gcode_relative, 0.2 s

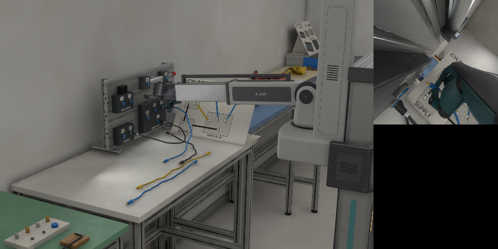R 802 -213 144, 6 -44 -89, 13 -89 45, 0, tips 18 37 104, 19 57 104, 7 33 70, -8 29 64, -17 31 56. Base. Camera -485 2124 809, 44 -86 -27, -89 -46 0

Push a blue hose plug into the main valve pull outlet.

G91 G1 X7.4 Y0.5 Z-0.3
M100 (thumb) -1.0 -6.1 3.3
M100 (index) -1.8 5.7 4.5
